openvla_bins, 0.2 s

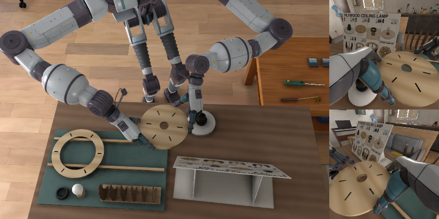R -86 108 1433, 48 25 84, 42 77 -48, 89, tips 21 -17 151, 22 131 152, 8 54 93. L 82 38 1469, -41 64 65, -44 -77 47, 90, tips 21 18 150, 22 -131 152, 8 -54 93. Base. Camera 1394, -4 -51 -86

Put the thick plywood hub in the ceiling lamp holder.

155 110 134 128 134 138 159 128 129 128 128 128 128 128 128 128 158 117 131 127 133 137 160 128 127 128 127 129 128 128 128 128 128 128 128
